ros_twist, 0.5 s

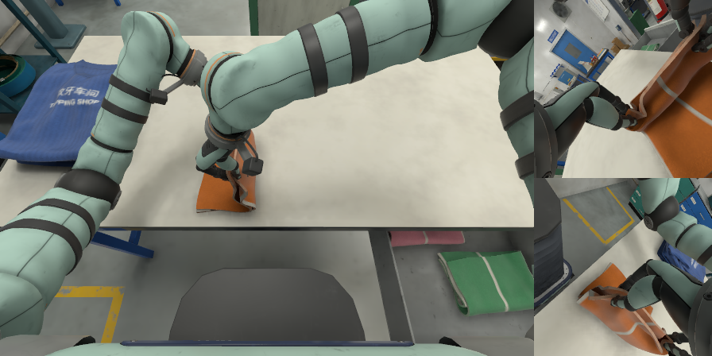R 356 73 913, 0 -30 -95, -1 95 -30, 1, tips 11 26 105, 15 40 105, 4 40 105. L 508 68 914, -1 -17 -99, 9 98 -17, 1, tips 16 -28 106, 21 -42 105, 7 -41 107. Base. Head 0 53. Camera 159 1 1298, 45 0 -89, 0 -100 0

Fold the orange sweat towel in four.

right_twist: {linear: {x: 0.000, y: 0.069, z: -0.049}, angular: {x: -0.29, y: -0.01, z: 0.00}}
right_gripper: {position: 0.000}
right_thumb: {thumb_x: 0.000, thumb_y: 0.000, thumb_z: 0.000}
right_index: {index_x: 0.000, index_y: 0.000, index_z: 0.000}
right_middle: {middle_x: 0.000, middle_y: 0.000, middle_z: 0.000}
left_twist: {linear: {x: 0.001, y: 0.067, z: -0.049}, angular: {x: -0.32, y: 0.06, z: -0.36}}
left_gripper: {position: 0.000}
left_thumb: {thumb_x: 0.000, thumb_y: 0.000, thumb_z: 0.000}
left_index: {index_x: 0.000, index_y: 0.000, index_z: 0.000}
left_middle: {middle_x: 0.000, middle_y: 0.000, middle_z: 0.000}
cmd_vel: {linear: {x: 0.000, y: 0.000}, angular: {z: 0.000}}
head: {pan: 0.00, tilt: 0.00}
